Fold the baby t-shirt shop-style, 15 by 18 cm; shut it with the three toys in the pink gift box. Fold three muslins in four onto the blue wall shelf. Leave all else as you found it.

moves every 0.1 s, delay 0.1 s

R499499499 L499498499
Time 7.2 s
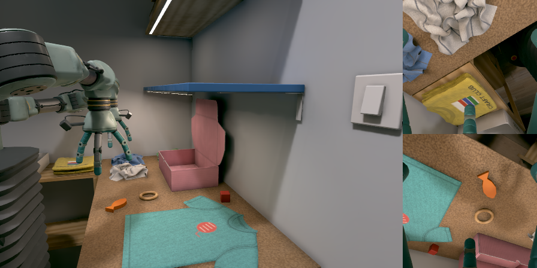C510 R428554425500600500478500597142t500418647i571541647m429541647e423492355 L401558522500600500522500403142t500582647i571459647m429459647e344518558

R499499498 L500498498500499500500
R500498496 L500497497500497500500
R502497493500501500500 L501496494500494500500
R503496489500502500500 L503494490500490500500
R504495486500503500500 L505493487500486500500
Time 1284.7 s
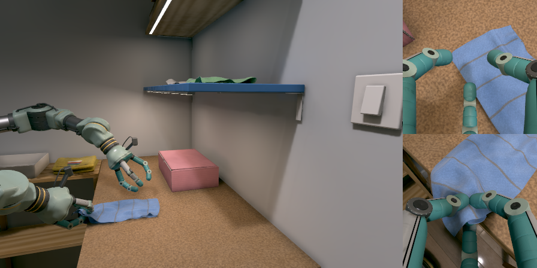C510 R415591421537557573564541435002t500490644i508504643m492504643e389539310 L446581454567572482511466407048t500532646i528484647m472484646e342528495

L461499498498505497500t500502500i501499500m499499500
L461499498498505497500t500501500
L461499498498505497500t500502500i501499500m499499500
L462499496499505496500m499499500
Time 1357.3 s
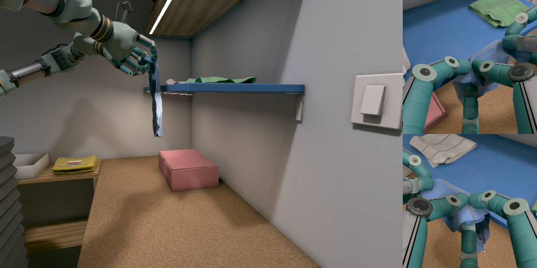C510 R463482434555536575560546434002t500490644i507502643m492503643e415469321 L456483453588536470490454412002t500511644i507498642m492497643e355471520

hold
hold
hold
hold
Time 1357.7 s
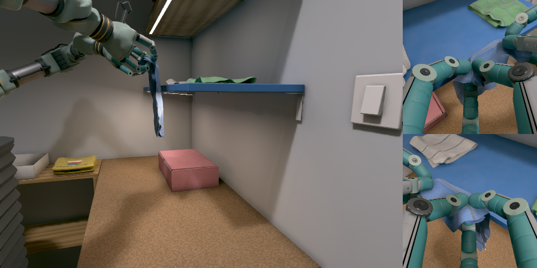C510 R463482434555536575560546434002t500489644i507502643m492503643e415469321 L456483453588536470490454412002t500511644i507498642m492497643e355471520

B505500500
B515500500
L501500501 B527500500
B537500500
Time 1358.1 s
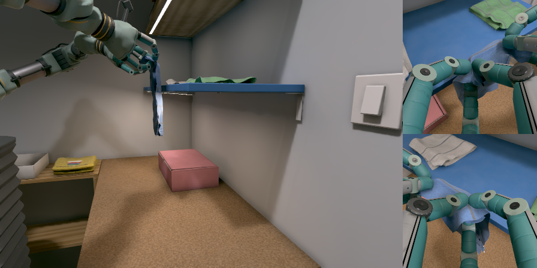C510 R465481435555535575560546435002t500489644i507502643m492503643e418469322 L458482454589536471489454412002t500511644i507498642m492497643e358471521

B542500500
B541500500
B536500500
B528500500
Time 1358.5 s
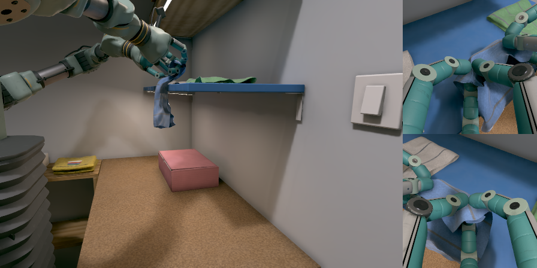C510 R486483441555536575559546434002t500490644i507502643m492503643e434469328 L478484460588537470490453412002t500511644i507498642m492497643e374472526

B516500500
hold
hold
hold
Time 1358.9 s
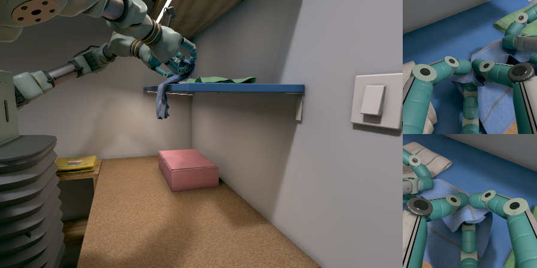C510 R489482443555536575560546434002t500490644i507502643m492503643e441468329 L482483461588536470490454412002t500511644i507498642m492497643e381471529

hold
hold
hold
hold
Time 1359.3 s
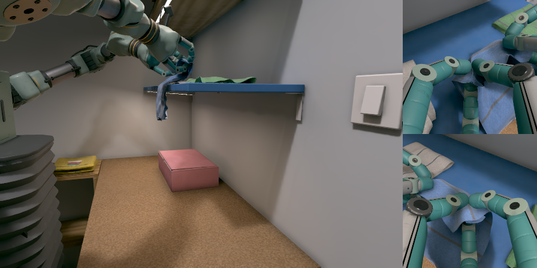C510 R489482443555536575560546434002t500490644i507502643m492503643e441469330 L482483461588536470490454412002t500511644i507498642m492497643e381471529

hold
hold
R498498500 L498498499
R499499500
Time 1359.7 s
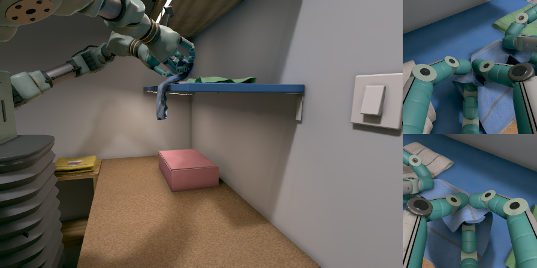C510 R489482443555536575560546434002t500490644i507502643m492503643e441468330 L482483461588536470490454412002t500511644i507498642m492497643e381471529

R500500500 L500500500
R502500500 L501499501
R504499500 L503498502
R508498502 L508497504
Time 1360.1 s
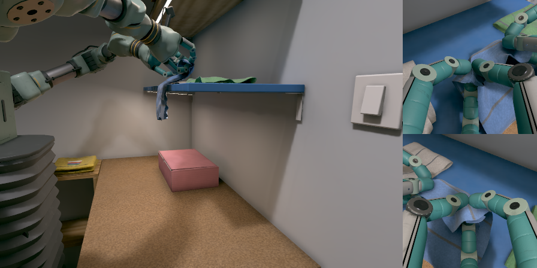C510 R490482443555536575560546434002t500490644i507503643m492503643e441469330 L483483461588536471490453412002t500511644i507498642m492497643e381472528

R512498503499501500500 L513496505500499501500
R517498505499501501500 L517496507
R519499505499502501500 L519497508501498500500
R521499505 L520498508
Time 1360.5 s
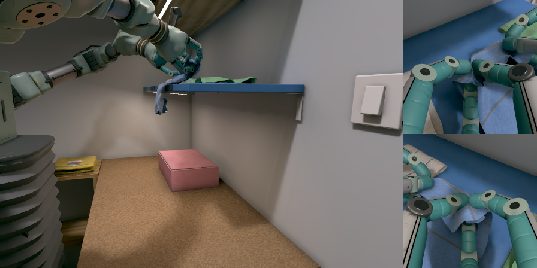C510 R495482445555537575559546433002t500490644i507503643m492503643e442469333 L488482463588537471491453412002t500511644i507498643m492497643e384472527

R521499506 L520498508500499500500
R521500505501501500500 L520499508500499500500
R520501506 L520501508
R521502505501501499500 L520502508500499499500
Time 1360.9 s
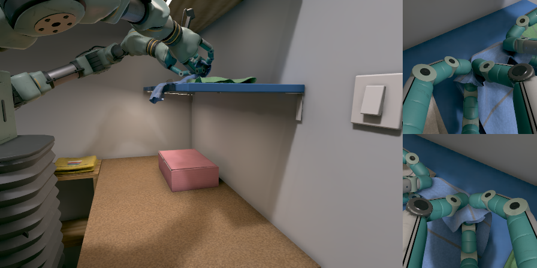C510 R505483447556537574557547433002t500490644i507503643m492503643e445471339 L497483466589537472492454412002t500511644i507498643m492497643e389473523

R521502506 L521502508499498498500
R521502506501501499500 L521502508
R521502506501502499500 L520502509
R521502506 L520501508500499499500
